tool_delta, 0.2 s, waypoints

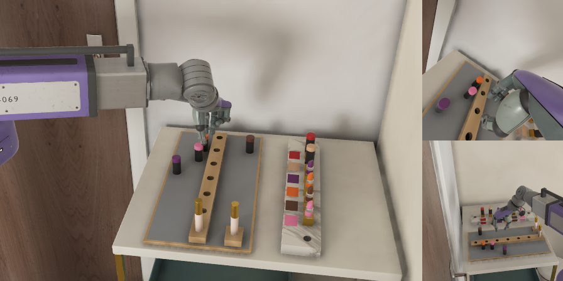R -11 678 1053, 1 100 0, 28 0 96, 30, tips 15 25 122, 24 70 123, 7 70 122, -8 31 78, -18 32 70. Base. Camera 1619, 0 55 83, 100 0 0

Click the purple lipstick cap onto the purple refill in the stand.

R572481541500501477499t500500500i500500500m499501500r500500500l500500501 B500501500
